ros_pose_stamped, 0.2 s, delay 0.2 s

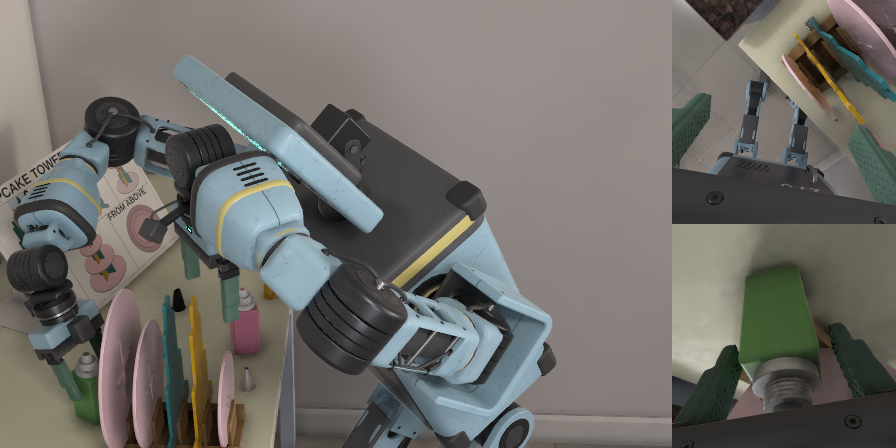R 485 -187 76, -18 32 -93, -87 -49 0, 70. L 363 47 345, 0 0 -100, 0 -100 0, 110. Base. Camera 796 1053 1096, -46 -73 -51, -85 53 0
right_pose: {position: {x: 0.4852, y: -0.1865, z: 0.0757}, orientation: {x: -0.846, y: 0.498, z: 0.164, w: 0.094}}
right_gripper: {position: 0.0700}
left_pose: {position: {x: 0.3627, y: 0.0469, z: 0.3450}, orientation: {x: 1.000, y: 0.000, z: 0.000, w: 0.000}}
left_gripper: {position: 0.1100}
base: {forward: 0.0000, left: 0.0000, turn_left: 0.000}

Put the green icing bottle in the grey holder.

right_pose: {position: {x: 0.4862, y: -0.1865, z: 0.0757}, orientation: {x: -0.846, y: 0.498, z: 0.164, w: 0.094}}
right_gripper: {position: 0.0460}
left_pose: {position: {x: 0.3628, y: 0.0470, z: 0.3449}, orientation: {x: 1.000, y: 0.000, z: 0.000, w: 0.000}}
base: {forward: -0.0001, left: 0.0001, turn_left: 0.000}
